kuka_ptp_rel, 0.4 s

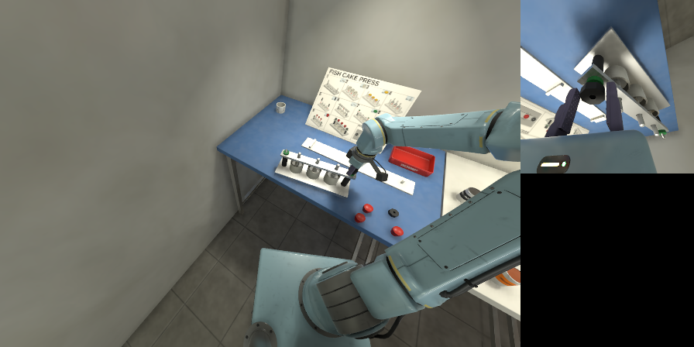R joints 63 37 68 120 -60 61 -29, 463 -92 122, 2 2 -100, -68 74 0, 41. Torso joints 507. Camera 14 194 637, 61 8 -79, 13 -99 0

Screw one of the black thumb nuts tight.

PTP_REL {A1 4.33, A2 5.08, A3 6.26, A4 -0.23, A5 -6.70, A6 6.66, A7 -41.57}
